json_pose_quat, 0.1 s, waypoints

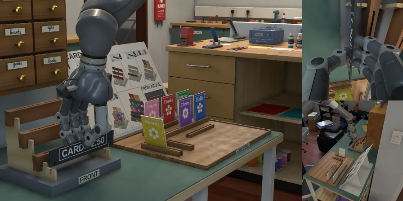R 670 231 108, 20 -7 -98, 92 -32 21, 0, tips 0 -13 175, 30 10 177, 0 10 178, -30 9 178. Base. Camera 174 1230 448, 30 -93 -22, -95 -31 0
{"arm": {"position": [0.670, 0.231, 0.108], "rotation": [0.087, 0.810, 0.577, 0.058], "gripper": 0.000, "thumb": [0.000, -0.013, 0.175], "index": [0.030, 0.010, 0.177], "middle": [0.000, 0.010, 0.178], "ring": [-0.030, 0.009, 0.178]}, "base": [0.000, 0.000, 0.000]}

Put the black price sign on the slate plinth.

{"arm": {"position": [0.676, 0.234, 0.105], "rotation": [0.088, 0.809, 0.578, 0.063], "thumb": [0.000, -0.004, 0.171], "index": [0.030, 0.005, 0.175], "middle": [0.000, 0.007, 0.176], "ring": [-0.030, 0.005, 0.176]}}
